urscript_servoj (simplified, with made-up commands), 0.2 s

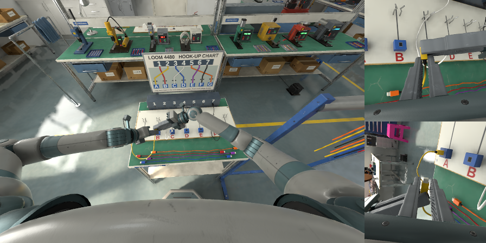R joints 38 18 -60 93 81 -51 42, 524 157 964, -5 87 -50, 4 -50 -87, 19. L joints 45 57 -83 134 19 -55 101, 495 162 961, 53 -40 -75, 7 -86 50, 11. Torso joints 879. Base. Head 0 54. Camera 128 2 1594, 58 0 -82, 0 -100 0
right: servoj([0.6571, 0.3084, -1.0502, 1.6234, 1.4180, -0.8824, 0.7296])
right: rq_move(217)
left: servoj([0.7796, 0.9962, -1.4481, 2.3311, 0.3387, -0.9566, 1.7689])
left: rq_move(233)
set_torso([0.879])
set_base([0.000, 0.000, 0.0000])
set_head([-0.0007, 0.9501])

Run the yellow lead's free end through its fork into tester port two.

right: servoj([0.6623, 0.3379, -1.0373, 1.6511, 1.4361, -0.8961, 0.7330])
left: servoj([0.7798, 0.9957, -1.4480, 2.3314, 0.3385, -0.9578, 1.7690])
left: rq_move(255)
set_head([-0.0018, 0.9498])
